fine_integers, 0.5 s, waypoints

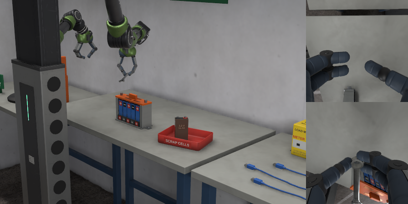R 448 86 196, -12 -13 -98, 70 -72 1, 7, tips 0 -15 145, 12 8 144, -12 12 145. L 362 341 251, 0 0 -100, 99 -10 0, 22, tips 0 20 130, 12 -19 131, -12 -19 131. Base. Camera -1059 -1731 708, 66 70 -27, 73 -68 0
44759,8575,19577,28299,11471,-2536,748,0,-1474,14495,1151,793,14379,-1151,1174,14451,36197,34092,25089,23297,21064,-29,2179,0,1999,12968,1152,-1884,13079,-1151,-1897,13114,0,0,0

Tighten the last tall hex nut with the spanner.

45033,8923,15031,28694,11576,-2956,0,0,896,13349,1151,-971,13534,-1151,-1137,13181,36114,34080,25101,23302,21066,-31,2189,0,2032,12960,1151,-1873,13086,-1152,-1906,13106,3,16,-1
